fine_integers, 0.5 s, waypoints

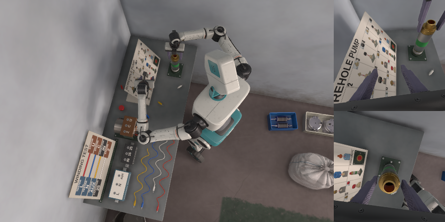R 513 -128 212, -1 0 -100, -82 -57 0, 71. L 549 130 233, 40 -49 -78, -77 -63 0, 70. Base. Camera -99 541 1912, 22 -18 -96, -75 -66 -4
51294,-12818,21181,27822,-14548,-73,7135,54876,12970,23349,24559,-11627,8726,6995,0,0,0

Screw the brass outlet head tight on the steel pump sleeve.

51286,-12783,21185,31352,1833,50,7135,54883,12951,23372,24560,-11619,8722,6994,-13,1,0
